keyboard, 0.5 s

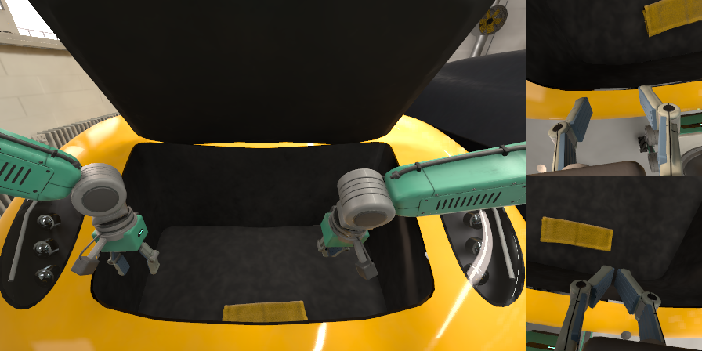R 157 384 374, -2 92 39, 100 1 3, 5. L -281 399 339, 1 100 9, 100 -1 3, 56. Base. Head 0 26. Camera 1049, 0 44 90, 100 0 0

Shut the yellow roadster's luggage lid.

R> a2 r123 s22 i12 x5 L> a116 r15 s80 k2
